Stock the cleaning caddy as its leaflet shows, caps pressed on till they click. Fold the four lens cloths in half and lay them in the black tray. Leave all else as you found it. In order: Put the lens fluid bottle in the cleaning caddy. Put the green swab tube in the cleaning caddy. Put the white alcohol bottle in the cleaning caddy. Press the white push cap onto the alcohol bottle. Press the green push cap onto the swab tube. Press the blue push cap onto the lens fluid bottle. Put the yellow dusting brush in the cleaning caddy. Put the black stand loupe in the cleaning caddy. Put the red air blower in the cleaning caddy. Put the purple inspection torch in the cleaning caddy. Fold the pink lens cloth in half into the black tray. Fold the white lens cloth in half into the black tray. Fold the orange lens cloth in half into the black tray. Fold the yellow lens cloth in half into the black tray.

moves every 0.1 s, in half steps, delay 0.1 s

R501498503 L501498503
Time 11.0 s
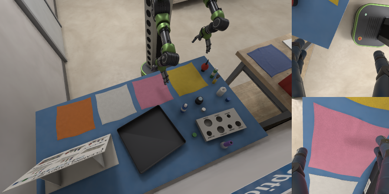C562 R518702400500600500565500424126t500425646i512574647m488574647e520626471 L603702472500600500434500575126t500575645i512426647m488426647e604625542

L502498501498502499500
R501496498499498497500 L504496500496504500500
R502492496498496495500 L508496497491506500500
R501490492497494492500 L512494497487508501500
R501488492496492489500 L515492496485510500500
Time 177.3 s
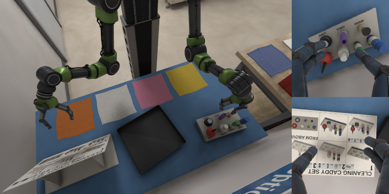C562 R389669308520586453586508551087t500447646i512552647m488552647e438669398 L611683329499600499598501479055t500537645i512464646m488464647e571658411

R575508534509476515500t500511500i500489500m500489500 L472500522500514498500
R581510537509474515500t500502500i500499500m500499500 L468500523500516498500
R585510539509474515500t500508499i500493499m500493499 L464502525500518500500
R587512539509472515500t500503500i500497500m500497500 L462502527500518500500
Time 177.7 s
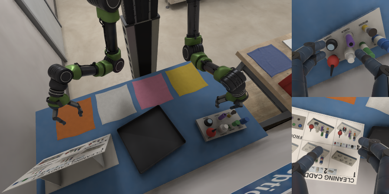C562 R403671314519590461575512565067t500458646i512542647m488542647e447671406 L605683333500600499595500470055t500537645i512464646m488464647e567661416

R587512539511472515500t500505500i500495500m500495500 L460502529502520500500
R587512539511472515500t500508499i500494500m500494500 L458500529502520500500
R587512539511474515500t500519496i500486498m500486498 L458502529502520500500
R587512537509474517500t500504500i500496500m500496500 L458504529500520500500
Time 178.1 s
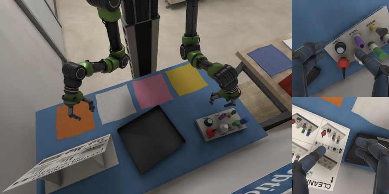C562 R418674321515594470562515577047t500469644i512533646m488533646e453672415 L598684338500600500591500459055t500537645i512464646m488464647e564664422

R587514535509474517500t500494501i500503500m500503500 L458506529500520500500
R587514535509472515500 L460506529500520500500
R587516535511472515500 L460506529500520500500
R588516533511472515500 L460508529500520500500
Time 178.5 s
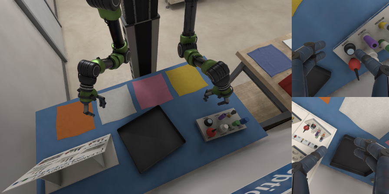C562 R433676327510597477548516586054t500464645i512535646m488535646e456671425 L591685342500600500585500448055t500537645i512464646m488464647e561667428

R588518531509474511500 L460508527500520500500
R588518531505476506500 L460510527500520500500
R588520531506478504500 L462510527500520500500
R588520529506478504500 L462512527500520500500
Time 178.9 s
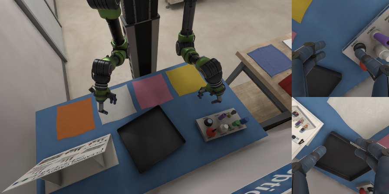C562 R448680332507598483534514593055t500463645i512536646m488536646e454670433 L584687346500600500579499438055t500537645i512464646m488464647e559669435

R588520527506476504500 L462512527500520500500
R588522527506476502500 L462514525500520500500
R588522525506478502500 L462514525500520500500
R588522525506478502500 L462516527502522500500
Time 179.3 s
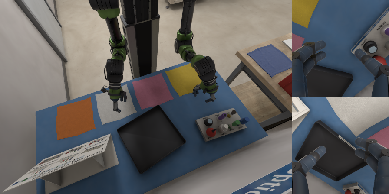C562 R464684336506599487520511597055t500463645i512536646m488536646e450670436 L577689351501600500570499429055t500537645i512464646m488464647e557670441

R588524525506478504500 L462516527500522500500
R588524525506478504500 L462516527500520500500
R590524523506478502500 L462516527500520502500
R590524523506476502500 L464514525500520502500
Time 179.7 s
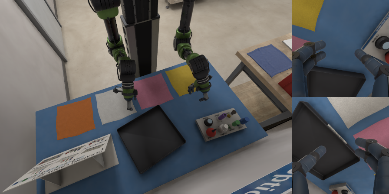C562 R477687340505599491509509599055t500463645i512536646m488536646e446670435 L572692354501600500562499422055t500537645i512464646m488464647e557671446

R588524523504476502500 L464516525500520500500
R588524523504478502500 L464514525500520500500
R588522523506478504500 L464514525500518500500
R588522525506478504500 L468512523500516500500
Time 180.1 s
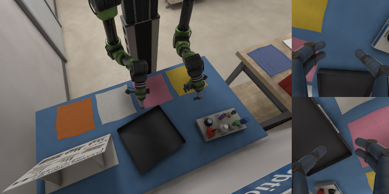C562 R494692344503600495493506600055t500463645i512536646m488536646e444670429 L564695359501600500551500414055t500537645i512464646m488464647e556672454

R584522523506478504500 L472512520500516500500
R579520520506480502500 L474510518500514502500
R569518518504482502500 L477510516500512502500
R559514517504486500500 L481508514500510500500
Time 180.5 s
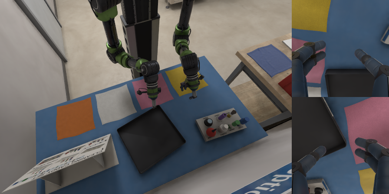C562 R508696347501600498481502598055t500463645i512536646m488536646e447671423 L560697362500600500544500410055t500537645i512464646m488464647e556672458

R547512516504488500500 L483506511500508500500
R535508513502490500500 L487504511500506500500
R523506508 L489504509500506500500
R516504505500496500500
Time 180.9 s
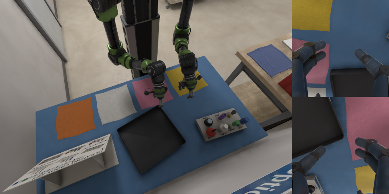C562 R515698349500600499475501597055t500463645i512536646m488536646e449672420 L558698364501600500540500408055t500537645i512464646m488464647e556672461

L496500504
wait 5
R498500500 L498500502
hold
hold
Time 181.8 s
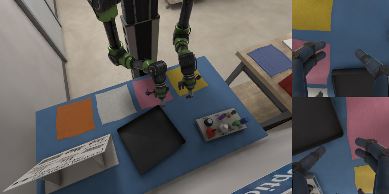C562 R516698350500600500474500597055t500463645i512536646m488536646e450672420 L557698364501600500539500408055t500537645i512464646m488464647e556672461

L498498500
hold
hold
hold
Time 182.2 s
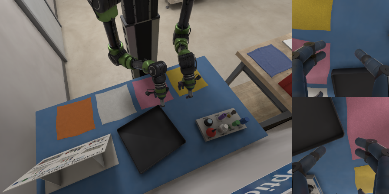C562 R516698349500600500474500597055t500463645i512536646m488536646e450672420 L557698364501600500539500408055t500537645i512464646m488464647e556672461

B497498500
B487494500
L498498504 B473488500
R493496507500500500500 B461482500
